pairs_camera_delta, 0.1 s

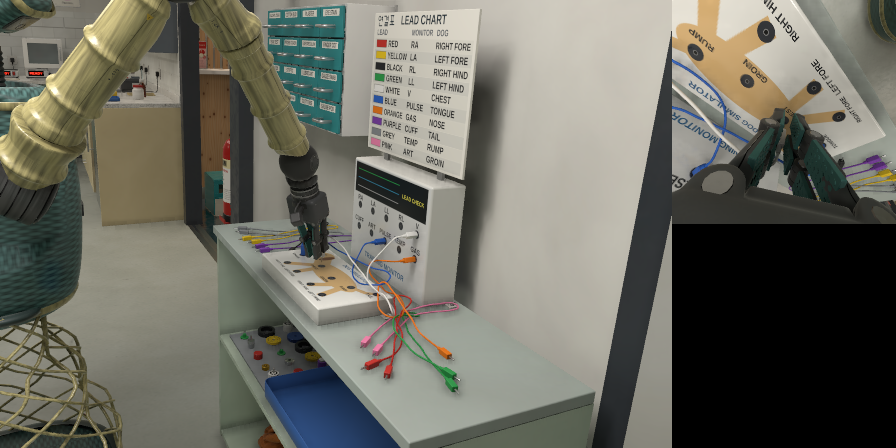R -47 55 1453, 15 83 53, -82 -20 54, 11. Base. Camera 1328, 4 -96 -29

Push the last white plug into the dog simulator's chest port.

position x=+0 y=+4 z=+1 grip=-11 | base forward=+0 left=+0 turn_left=+0.0
